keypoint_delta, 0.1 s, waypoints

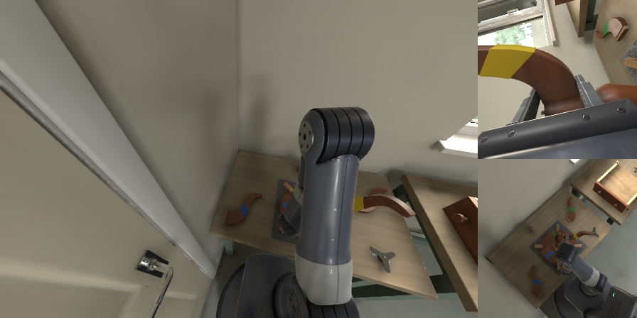R 367 523 292, 89 2 45, 1 100 -7, 61. Base. Camera 785, 0 74 67, 100 0 0

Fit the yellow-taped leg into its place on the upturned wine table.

R501502500499510499498491502 B500500500
